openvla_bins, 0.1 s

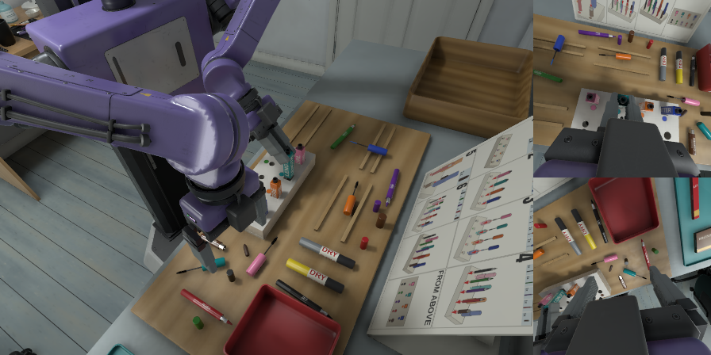R -49 92 491, 7 66 74, -67 58 -46, 94. L 41 -50 702, 61 73 32, -51 67 -54, 17. Base. Camera 610, -7 -66 -74

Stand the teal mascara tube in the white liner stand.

128 128 128 128 128 128 255 128 128 128 127 128 128 0 128 128 128
